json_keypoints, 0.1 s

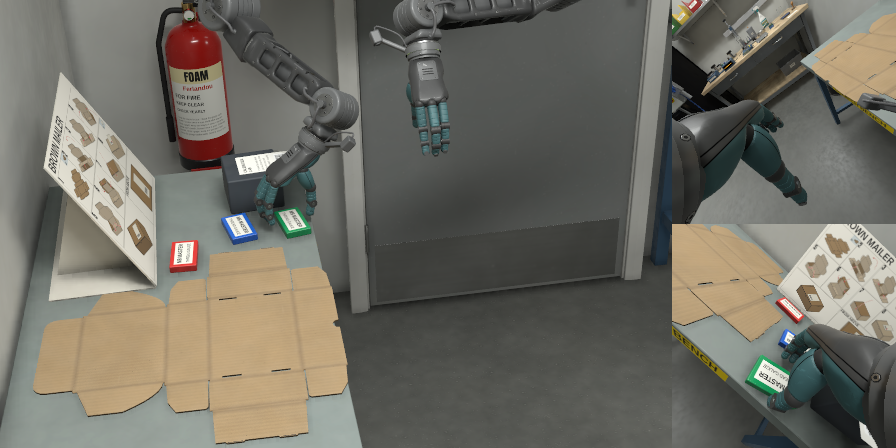R 410 -284 850, -1 0 -100, 20 -98 0, 64, tips 15 9 125, 21 88 126, 4 89 125, -12 90 122. L 458 -32 1011, 0 0 -100, -100 0 0, 96, tips 15 12 123, 21 -106 124, 4 -106 125, -13 -107 122. Base. Camera 2237 -379 1897, -86 9 -51, 13 99 -5
{"right": {"points": [410.5, -283.6, 969.8, 401.5, -242.8, 849.7, 418.0, -325.5, 849.9], "thumb": [15.0, 9.3, 125.0], "index": [21.0, 87.8, 125.9], "middle": [4.0, 89.5, 125.4], "ring": [-12.5, 89.8, 121.8]}, "left": {"points": [458.3, -32.1, 1130.8, 400.3, -32.0, 1010.8, 516.3, -31.9, 1010.8], "thumb": [15.0, 12.0, 123.1], "index": [21.1, -105.6, 124.2], "middle": [4.0, -106.2, 125.3], "ring": [-12.6, -106.9, 121.5]}, "base": [0.0, 0.0, 0.000]}

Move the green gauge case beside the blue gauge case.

{"right": {"points": [410.2, -284.8, 966.1, 401.0, -241.4, 846.0, 418.5, -329.1, 846.2], "thumb": [15.1, 4.3, 124.5], "index": [21.0, 89.0, 124.7], "middle": [4.0, 88.7, 125.4], "ring": [-12.5, 89.6, 121.8]}, "left": {"points": [458.5, -32.3, 1130.8, 400.4, -32.2, 1010.8, 516.4, -32.2, 1010.8]}}
